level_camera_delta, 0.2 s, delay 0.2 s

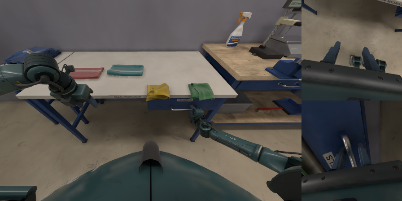R 288 556 457, -1 31 95, -2 95 -31, 31. L -276 330 294, 0 96 27, 100 0 -2, 57. Base. Head 0 46. Camera 1254, 0 72 70, 100 0 0

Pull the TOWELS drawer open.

R500500500501500500469 B500500500 E500500
